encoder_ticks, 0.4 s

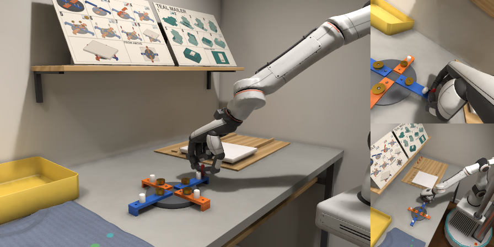R joints -52 5 122 -54 34 71, 440 401 33, -2 8 -100, 98 17 0, 0, tips 24 52 154, 26 78 156, 10 64 89, -14 61 79, -31 59 72. Torso joints 368. Base. Camera -278 972 358, 81 -56 -18, -57 -82 0
1451,2105,3433,1429,2440,2855,0,24,52,154,26,78,156,10,64,89,-14,61,79,-31,59,72,368,0,0,2048

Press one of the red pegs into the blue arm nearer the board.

1450,2108,3437,1422,2435,2867,0,28,75,140,31,56,141,10,64,89,-15,61,79,-31,59,73,368,0,0,2048
